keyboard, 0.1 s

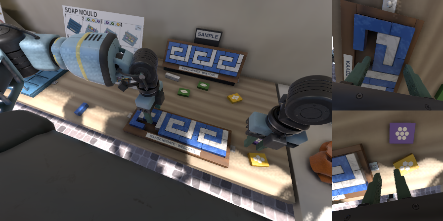R 269 395 165, 0 100 0, 94 0 -35, 25. L -48 423 307, 5 100 -1, 36 0 93, 66. Base. Head 21 53. Camera 1329, 0 80 60, 100 0 0

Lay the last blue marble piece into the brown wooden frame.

L> a13 r6 w2 e3 x36
